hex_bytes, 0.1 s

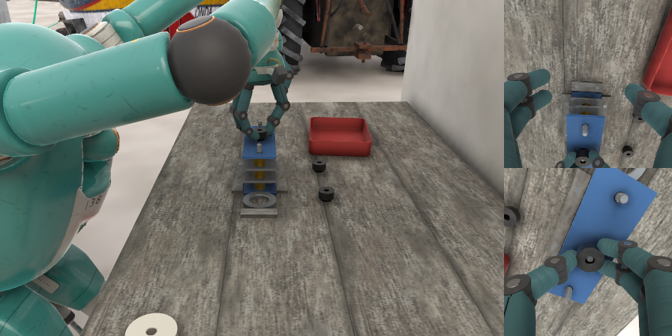R 11 288 797, -1 100 1, -89 0 -46, 17, tips 0 -17 145, 12 17 146, -12 16 146. L 12 267 941, -1 100 -1, 100 1 -1, 73, tips 0 46 145, 12 -44 146, -12 -45 146. Base. Camera 385, -1 42 91, 100 2 0

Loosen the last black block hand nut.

80080080080A7FD567FCD8007EF8098008188028008158088008008008008008006A6800800800800800800800800800800800800
